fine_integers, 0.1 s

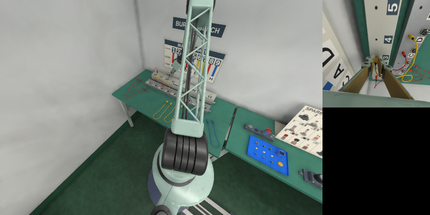R 542 -799 918, 47 -7 -88, 13 99 -1, 12. Base. Camera 23 147 1648, 36 -52 -78, -82 -57 0
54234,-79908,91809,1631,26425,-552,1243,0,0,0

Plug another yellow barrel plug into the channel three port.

54169,-79826,91019,1636,26426,-556,47,-14,0,0
